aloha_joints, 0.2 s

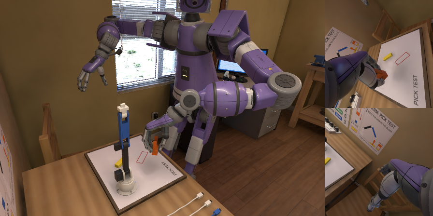R joints 118 79 -116 134 -130 62 -113, 400 -261 241, 0 0 -100, 100 0 0, 96, tips 15 -12 123, 21 106 124, 4 106 125, -13 107 122. L joints 58 61 -70 119 48 -45 -3, 422 159 121, 24 14 -96, -49 87 0, 15, tips 16 -31 124, 21 -61 125, 4 -60 125, -12 -55 122. Torso joints 517. Base. Camera 863 564 574, -68 -59 -44, -67 74 4
[1.009, 1.062, -1.213, 2.076, 0.840, -0.784, -0.060, 0.15, 0.016, -0.031, 0.124, 0.021, -0.061, 0.125, 0.004, -0.060, 0.125, -0.012, -0.055, 0.122, 2.055, 1.372, -2.018, 2.346, -2.269, 1.079, -1.967, 1.00, 0.015, -0.012, 0.123, 0.021, 0.106, 0.124, 0.004, 0.106, 0.125, -0.013, 0.107, 0.122, 0.517, 0.000, 0.000, 0.000]

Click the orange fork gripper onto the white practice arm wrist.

[1.154, 1.094, -1.197, 2.088, 1.133, -0.841, -0.297, 0.00, 0.017, -0.047, 0.119, 0.020, -0.052, 0.122, 0.004, -0.053, 0.123, -0.012, -0.056, 0.122, 2.055, 1.372, -2.018, 2.346, -2.269, 1.079, -1.967, 1.00, 0.015, -0.012, 0.123, 0.021, 0.106, 0.124, 0.004, 0.106, 0.125, -0.013, 0.107, 0.122, 0.517, 0.000, 0.000, 0.000]
